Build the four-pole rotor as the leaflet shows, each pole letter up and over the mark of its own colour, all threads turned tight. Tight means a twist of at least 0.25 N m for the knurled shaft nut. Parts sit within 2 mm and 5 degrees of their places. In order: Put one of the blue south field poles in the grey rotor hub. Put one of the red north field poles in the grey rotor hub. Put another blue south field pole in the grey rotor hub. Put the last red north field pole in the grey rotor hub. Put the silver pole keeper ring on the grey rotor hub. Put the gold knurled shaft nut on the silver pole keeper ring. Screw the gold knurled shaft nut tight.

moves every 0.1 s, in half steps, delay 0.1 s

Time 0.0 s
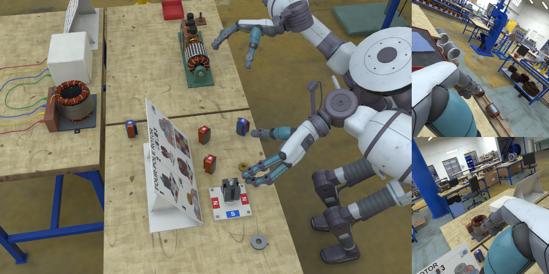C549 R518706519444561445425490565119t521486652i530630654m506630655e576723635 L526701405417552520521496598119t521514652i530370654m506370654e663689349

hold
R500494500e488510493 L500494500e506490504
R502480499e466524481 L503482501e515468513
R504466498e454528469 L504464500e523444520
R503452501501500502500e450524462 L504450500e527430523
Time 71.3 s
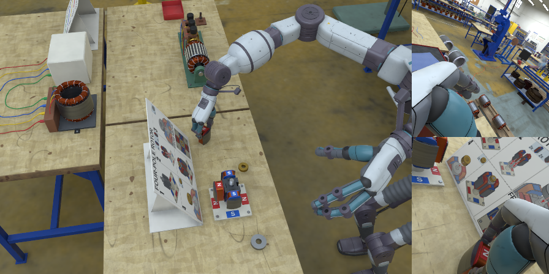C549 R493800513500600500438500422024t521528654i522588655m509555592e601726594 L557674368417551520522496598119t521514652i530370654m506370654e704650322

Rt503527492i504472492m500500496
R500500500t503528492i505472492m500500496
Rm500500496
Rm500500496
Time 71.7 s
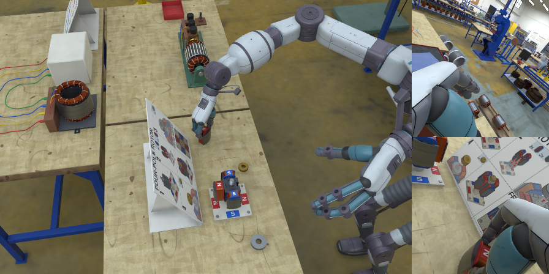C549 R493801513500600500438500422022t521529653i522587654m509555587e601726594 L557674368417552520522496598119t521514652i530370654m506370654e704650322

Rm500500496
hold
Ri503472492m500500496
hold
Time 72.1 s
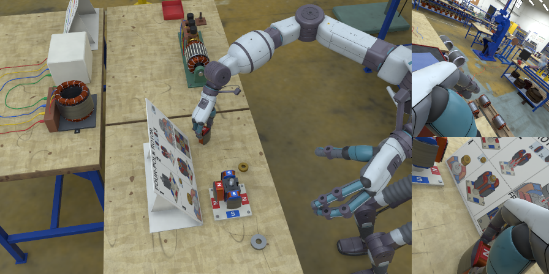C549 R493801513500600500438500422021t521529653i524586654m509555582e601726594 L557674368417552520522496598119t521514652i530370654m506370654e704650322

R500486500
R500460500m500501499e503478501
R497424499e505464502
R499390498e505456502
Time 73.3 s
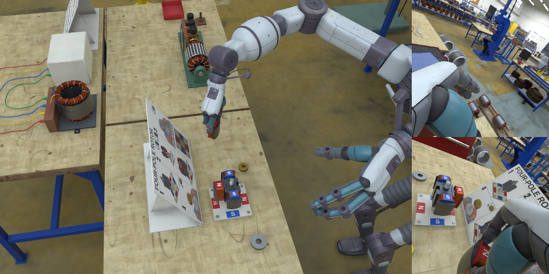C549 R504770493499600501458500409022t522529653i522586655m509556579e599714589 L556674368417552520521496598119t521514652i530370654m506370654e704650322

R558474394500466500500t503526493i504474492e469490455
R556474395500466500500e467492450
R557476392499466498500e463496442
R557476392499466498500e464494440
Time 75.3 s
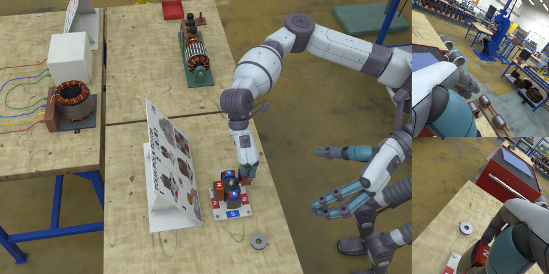C549 R529769440499600500515500401022t522528653i522586655m509556579e581715560 L557674368417552520522496598119t521514652i530370654m506370654e704650322

R499506498
R502504499
R503504501
R503504501
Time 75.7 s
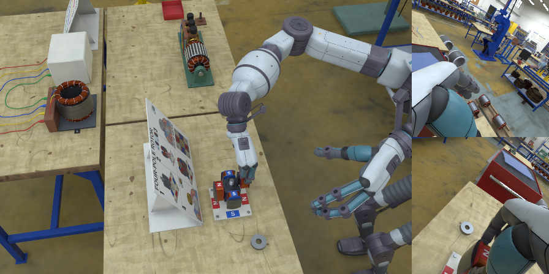C549 R528772440499600498517498402022t521529653i522586655m509556579e581718560 L556674368417552520522496598119t521514652i530370654m506370654e704650322

R500504500e499500498
R500506500e499500498
R502506499
hold
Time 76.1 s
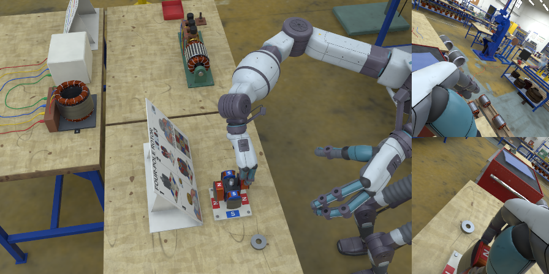C549 R528774440499600498517498401022t521529653i522586655m509556579e581719560 L557674368417552520522496598119t521514652i530370654m506370654e704650322

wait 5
R502492499
hold
hold
R504504500
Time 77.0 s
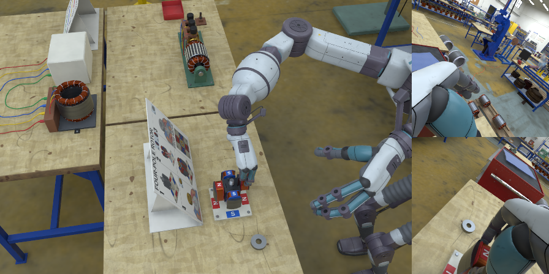C549 R528776440499600498517499401022t521528653i522586655m509556579e581719560 L556674368417552520521496598119t521514652i530370654m506370654e704650322

R504516500
R502530499e497516499
R502536499e496518497
R502536499e498518501
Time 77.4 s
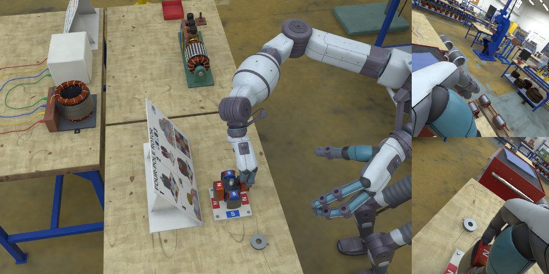C549 R528779440499600498517499401022t521528653i522586655m509556579e581721561 L557674368417552520522496598119t521514652i530370654m506370654e704650322

R502528499e501510502
R502524499e500510500
R502514499e501504502
R504514500
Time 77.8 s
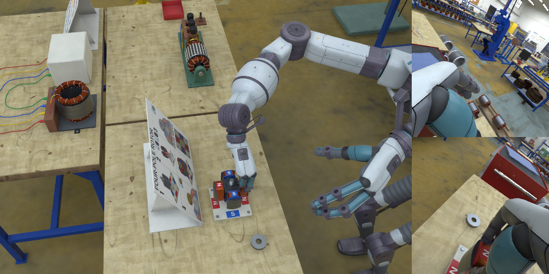C549 R528786440499600498517498401022t521528653i522586655m509556579e580724560 L557673368417551520522497598119t521514652i530370654m506370654e704649322

R502504499
hold
hold
Rt502527493i504473492
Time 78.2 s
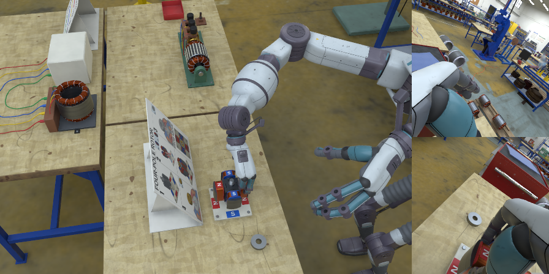C549 R528788440499600498517498401022t521528653i522586655m509556579e580725560 L557674368417552520521496598119t521514652i530370654m506370654e704650322

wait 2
R502502499t501514497i502486497
Rt500501500i500499500
Rt500499500i500501500
hold
Ri500501500
Rt501500500i500501500
Rt500496500i499505500m500500501
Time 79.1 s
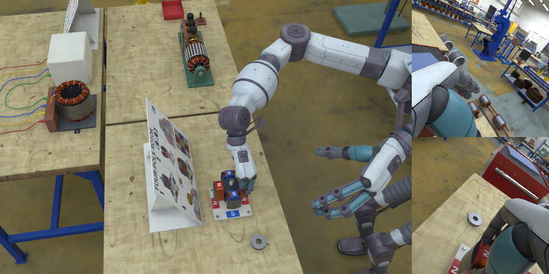C549 R528789440499600498517498401026t521526653i522588655m509556579e580725560 L557674368417552520521496598119t521514652i530370654m506370654e704650322

Rt500492500i499508500m500499506
Rt500489500i499510500m500500507
Rt500490500i500511500m500500507
Rt500492500i500509500m499500507
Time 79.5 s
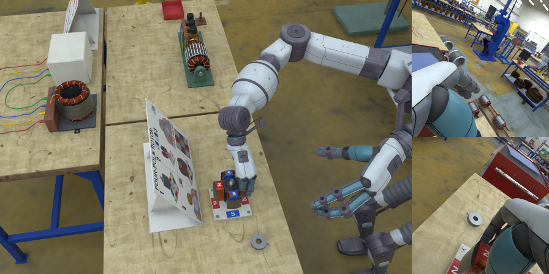C549 R528789440499600498517498401040t521516653i521598655m509555585e580725560 L557674368417552520521496598119t521514652i530370654m506370654e704650322

Rt500496500m499499506
hold
Rm500500502
hold
R501498502
hold
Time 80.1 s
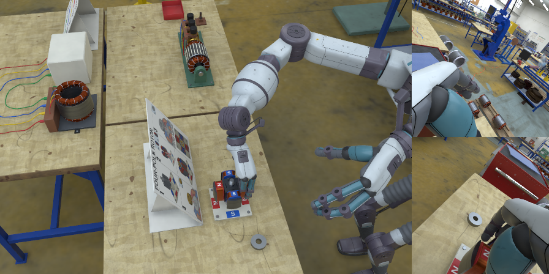C549 R528789440499600498517498401049t521511653i521605655m508554592e580725560 L557674368417552520522496598119t521514652i530370654m506370654e704650322

R500498500
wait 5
R498500501
hold
hold
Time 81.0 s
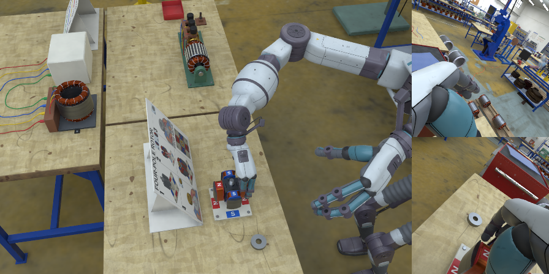C549 R528788440499600498517498401049t521511653i521605655m508554593e580725560 L557674368417552520522496598119t521514652i530370654m506370654e704650322

hold
R500476500t500497500i500504500
R500450500t500495500i500505500
R501422497500506500500e505456502
R503420492500512496500e505450497 Le500500500
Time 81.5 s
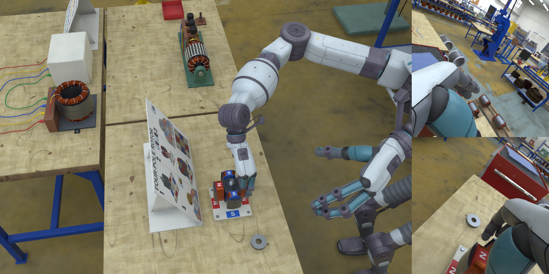C549 R528784440499600498517498401053t521508653i521609655m508554593e580724561 L557674368417552520522496598119t521514652i530370654m506370654e704650322

R503442483500522491500
R507488479502532486500
R506508475502538486500
R506516475500538487500
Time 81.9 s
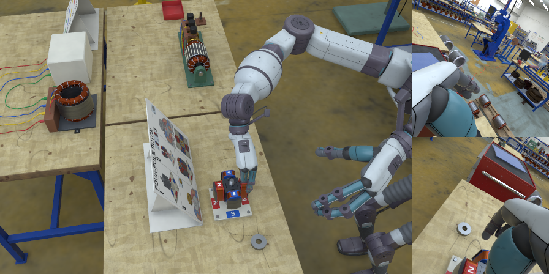C549 R529773437504600498503498400056t521506653i521610655m508554593e581716560 L557674368417551520521496598119t521514652i530370654m506370654e704650322

R506516475498538487500e504478498
R507516474497538488500
R508514476497538488500
R508514476496536487500
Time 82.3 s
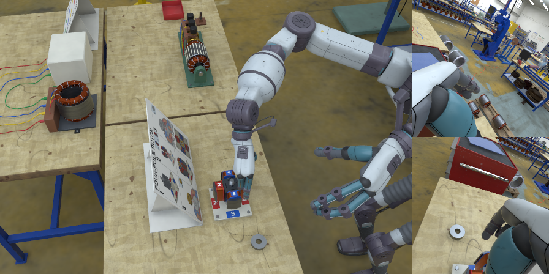C549 R531776432513599496476499403056t521506653i521610655m508554593e581712559 L557674368417552520522496598119t521514652i530370654m506370654e704651323

R508514476494536487500e504478498
R507516477494538487500e503472492
R508516476493538490500e506464495
R509518478493538490500e506462488
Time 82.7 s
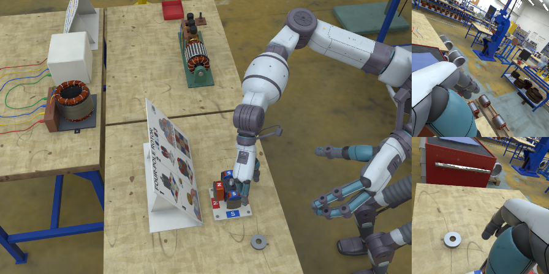C549 R532778427521597488452499412056t521506653i521610655m508554593e582707558 L557674368417551520522496598119t521514652i530370654m506370654e704650322

R509512478491538491500e506456486
R507514479490538489500e507448479
R509518478490538489500e508442470
R509516478491538491500e506452471
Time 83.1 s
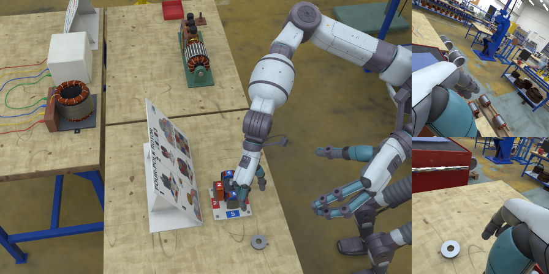C549 R534782422524594477431499428056t521506653i521610655m508554593e583699555 L557674368417552520521496598119t521514652i530370654m506370654e704650322

R511516477490538494500e501480484
R511516477488538494500e496512500
R511516477488538493500e490532503
R509516478488538493500e487542502
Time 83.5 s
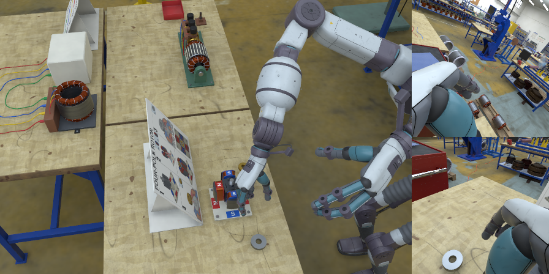C549 R536785416522591464415499448056t521506653i521610655m508554593e583695551 L557674368417551520521496598119t521514652i530370654m506370654e704650322

R510516475487538495500e486550503
R510516475488538497500
R512516474486540498500
R513516476486538498500
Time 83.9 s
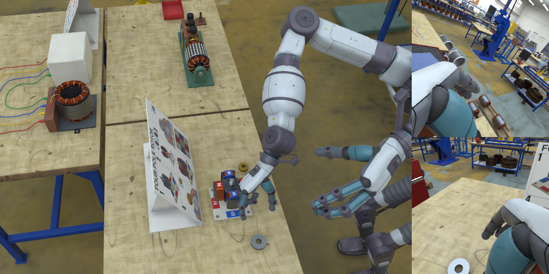C549 R538788411514586452404500471056t521506653i521610655m508554593e581704552 L557674368417552520522496598119t521514652i530370654m506370654e704650322

R511518477486536498500e482564486
R511522477487534500500
R510536475489528501500
R507548474493520499500e485560469
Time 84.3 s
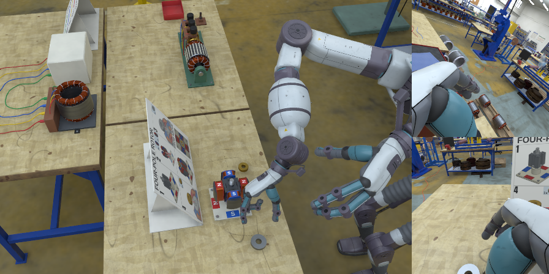C549 R540791406502581441400500496056t521506653i521610655m508554593e577718550 L557674368417552520522496598119t521514652i530370654m506370654e704651323

R503552479496512500500e489546472
R501544484
R502530495
hold
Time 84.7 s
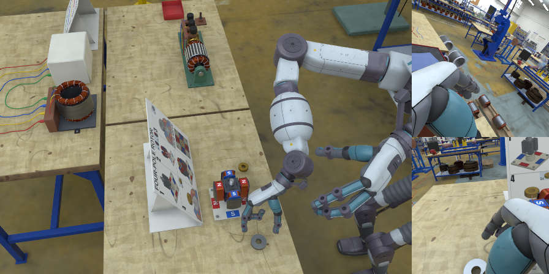C549 R540800402496579438400500506056t521506653i521610655m508554593e575727545 L557674368417552520521496598119t521514652i530370654m506370654e704650322

hold
R500498500
hold
R498508496t500505500i500497500
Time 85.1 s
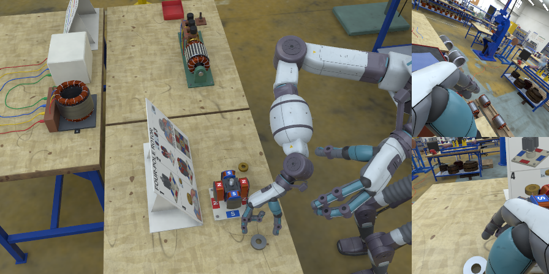C549 R540801402496579438400500506056t521506653i521610655m508554593e575729544 L557674368417551520522496598119t521514652i530370654m506370654e704650322

R501522493t500506500i500496500
R502536490i500496500
R501540488e496526482
R499538489t501508500i501492500m500500498e496522482
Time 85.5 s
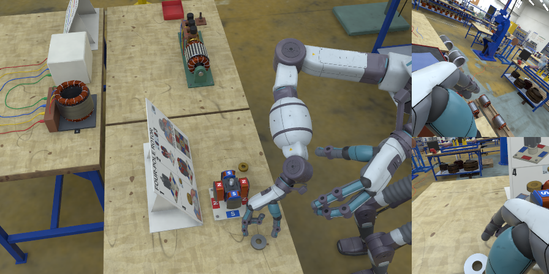C549 R540805401496579438400500506049t521511653i521606655m508554593e574732543 L557674368417552520521496598119t521514652i530370654m506370654e704650322

R499534489t501500500i500498500m500500501
R501528493t500498500m500500501
R500520496
R499514498
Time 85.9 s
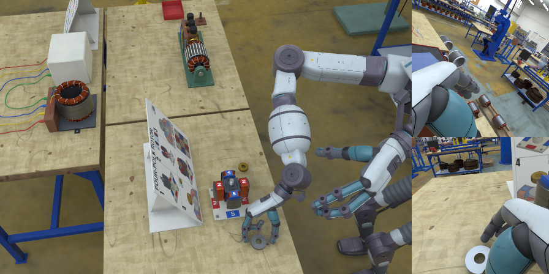C549 R540812398496579438400500506045t522513653i521603655m508554593e574736540 L557674368417552520521496598119t521514652i530370654m506370654e704650323

R499510498i500501500
hold
hold
hold
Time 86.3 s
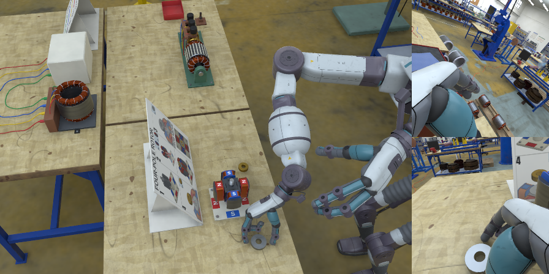C549 R540813398496579438400500506047t522512653i522603655m508554593e574738540 L557674368417551520522496598119t521514652i530370654m506370654e704650322

R499508498t499504500i500497500
R499506498t499507500i500494500
Rt499511500i500490500
Rt499512500i500489500
Rt498511500i500488500
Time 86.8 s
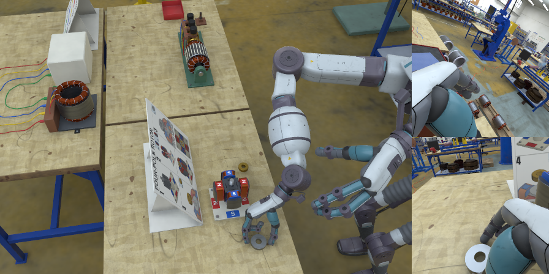C549 R540813398496579438400500506037t523518653i522598655m508554593e574738540 L557674368417552520521496598119t521514652i530370654m506370654e704650322

Rt498510500i500494500
Rt499503499i500495499m500500499
Rt499508498i501488498m500499496
Rt499513497i501483497
Rm500500496
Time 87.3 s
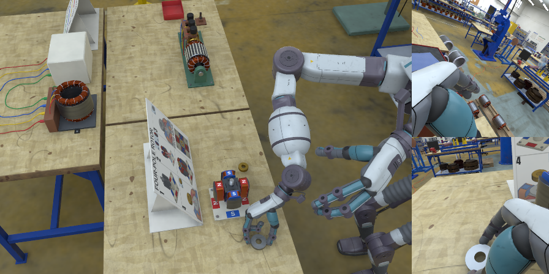C549 R540813398496579438400500506031t523523653i522594655m508554591e574738540 L557674368417551520521496598119t521514652i530370654m506370654e704650322

Rt500517497i502482497m501500496
R502492499m501500496e499484498
R502468499m500500496e499468498
R499434498e501452506
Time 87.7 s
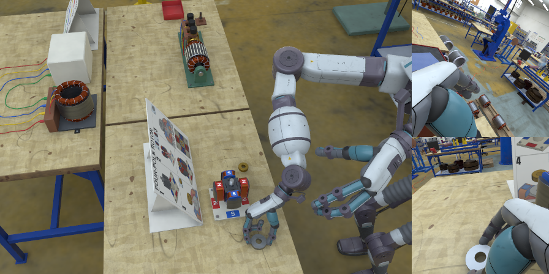C549 R540813398496579438400500506029t523524653i522592655m509554586e574737540 L557674368417551520522496598119t521514652i530370654m506370654e704650322

R500410500m500500496e503436510
R497394508500502500500e506422513
R494392519502506499500m500501497e510422520
R479402539502514499500e513436527
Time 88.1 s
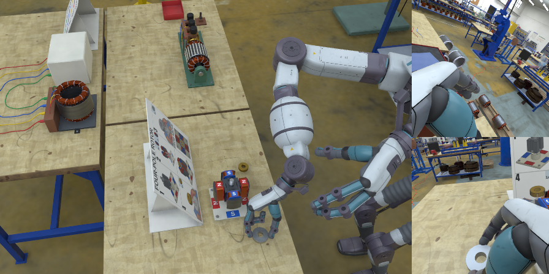C549 R540797398496578438400500506029t522524653i522592655m509554581e574726541 L557674368417552520522496598119t521514652i530370654m506370654e704650322

R469420560500524500500e516448537
R458438578500532500500m500501499e516462543
R452446585500534500500e519464544
R453452587502534499500e518472542
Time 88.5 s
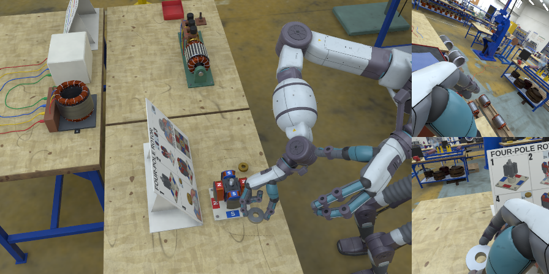C549 R534780409487578439402500521030t522524653i522592655m509555580e577715549 L557674368417551520522496598119t521514652i530370654m506370654e704650322

R453452587503536501500e518470538
R456452584503536501500e517472530
R458458578503534501500e515476526
R462472568500528500500e512484521
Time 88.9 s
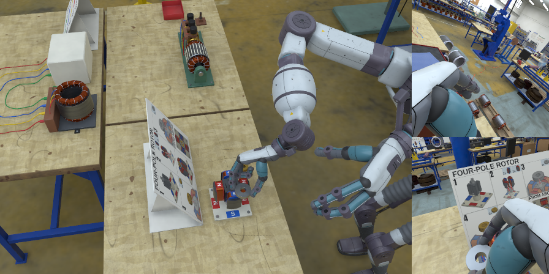C549 R525771427473579445410500544030t522524653i522592655m509556579e581710557 L557674368417552520522496598119t521514652i530370654m506370654e704650322

R468496558500524500500e507498514
R479520539502518499500e501506506
R488532521503510501500e496512497
R495528507
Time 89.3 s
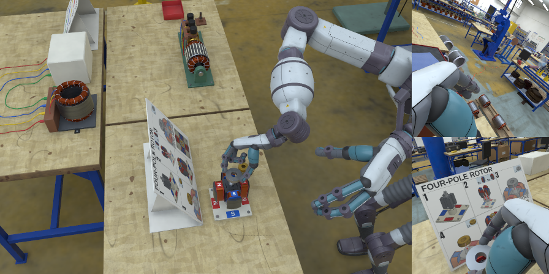C549 R518769439464579450419500558030t522524653i522592655m509556579e583709560 L557674368417551520522496598119t521514652i530370654m506370654e704650322

R499516503
Rt503516497
hold
hold
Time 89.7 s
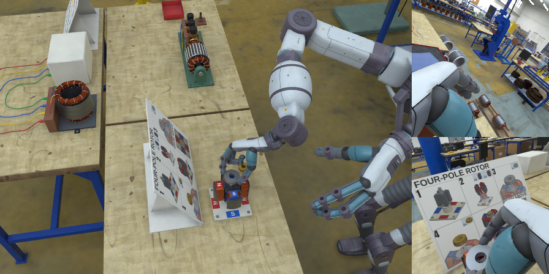C549 R517773439463579451419499559030t522524653i522592655m509556579e582710560 L557674368417552520521496598119t521514652i530370654m506370654e704650322

R501504497499500498500
R500510496497500499500
R499512498
R500510500
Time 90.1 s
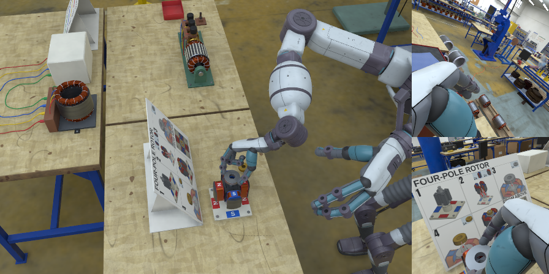C549 R518774439464579450419500559030t523523653i522592655m509556579e582711560 L557674368417552520521496598119t521514652i530370654m506370654e704650323

R500512500
R502516499
R500518500
R500520500
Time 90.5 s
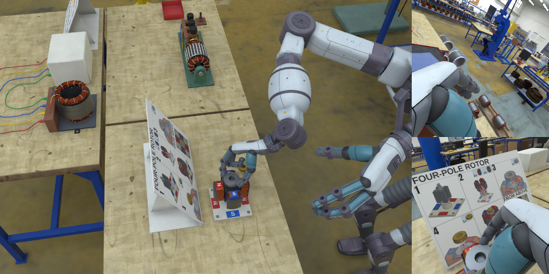C549 R517777439464579450419500559030t523523653i522592655m509556579e582713560 L557674368417552520522496598119t521514652i530370654m506370654e704650323

R500520500e497506495
R501518502
R501512502
R501508502
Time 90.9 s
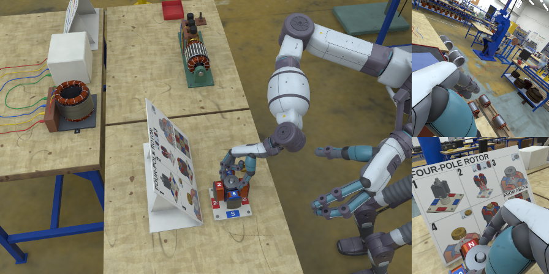C549 R517781439464579450419500559030t523523653i522592655m509556579e581715559 L557674368417552520521496598119t521514652i530370654m506370654e704650323

R500506500
R500506500
hold
hold
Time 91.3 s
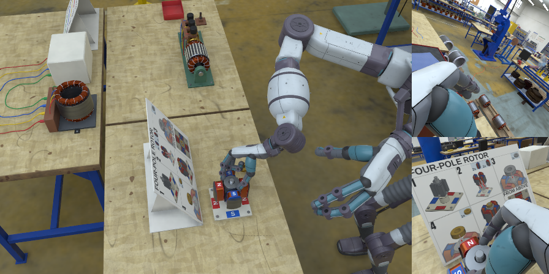C549 R517782439463578450419500559030t524523653i522592655m509556579e581716560 L557674368417551520522496598119t521514652i530370654m506370654e704650323

hold
R499504498t500509499i501492499
Rt499500500i500500501
Rt500499500i500501500
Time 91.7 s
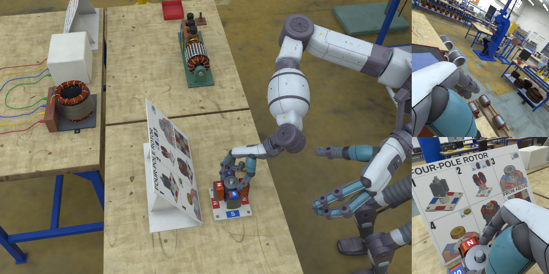C549 R517782439463578450420500559031t524523653i522592655m509556579e581716559 L557674368417551520522496598119t521514652i530370654m506370654e704650323

R499502498
Rt500499500i500500499
Rt500499500i500501500
Rt500495500i500505500m500500501
Rt499491500i500510500m500499506
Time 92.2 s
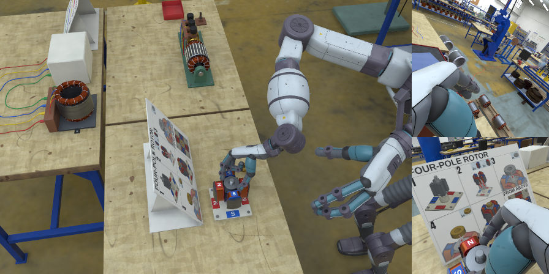C549 R517782439463579450419500559034t523521653i522594655m509556579e581716559 L557674368417552520522496598119t521514652i530370654m506370654e704650323

Rt498493500i499510500m500498509
Ri499505500m500499509
Rt499500500i500499500m500500507
Ri500498500
